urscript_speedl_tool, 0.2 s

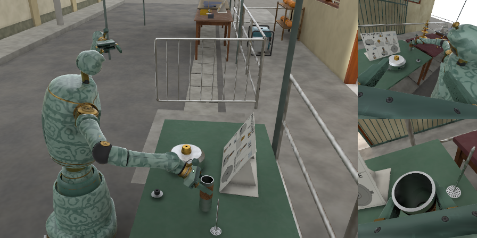R 142 902 1088, 83 55 -15, -17 0 -98, 56. L -413 515 1883, 50 24 -83, -86 2 -51, 110. Base. Camera 1048, 0 46 89, 100 0 0

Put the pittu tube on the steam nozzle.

speedl(in_tool([0.052, -0.182, -0.115, 0.33, 0.00, -0.20]), a=5) # right
rq_move(148) # right
speedl(in_tool([0.000, 0.000, 0.000, 0.00, 0.00, 0.00]), a=5) # left
rq_move(0) # left
set_base([0.000, 0.000, 0.00])
